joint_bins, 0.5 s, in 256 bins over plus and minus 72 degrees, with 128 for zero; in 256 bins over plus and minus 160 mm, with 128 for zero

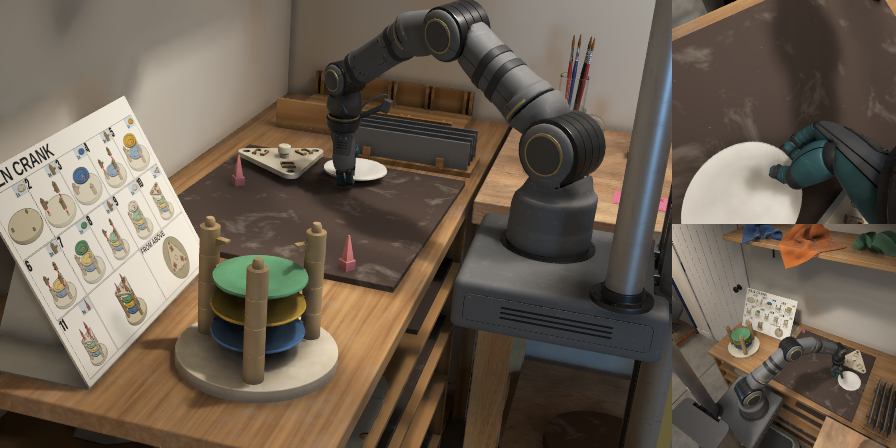R joints 27 51 -9 74 4 53 -127, 469 -318 892, 3 -67 -74, -3 74 -67, 1, tips 13 33 104, 18 48 104, 3 45 106. Torso joints 588. Base. Camera -5 1542 1589, 24 -89 -39, -96 -28 6

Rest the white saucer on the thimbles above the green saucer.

114 119 118 140 117 118 142 0 128 128 128 128 128 128 128 128 128 128 128 128 128
